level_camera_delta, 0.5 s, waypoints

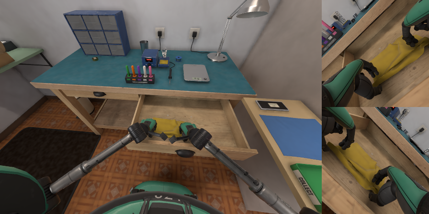R 123 576 277, 1 100 2, -9 -2 100, 30, tips 15 24 124, 23 69 125, 6 69 125, -10 40 66, -22 39 60. L -55 571 298, 1 100 2, -22 3 -97, 31, tips 15 -24 124, 24 -70 125, 7 -70 125, -10 -40 66, -21 -39 60. Base. Head 5 44. Camera 1326, -1 76 65, 100 1 0

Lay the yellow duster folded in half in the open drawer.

R499443489500500500500t500500500i500500500m500500500r500500500l500500500 L498444487500500500499t500500500i500499501m499499500r500500499l500500500 B500500500
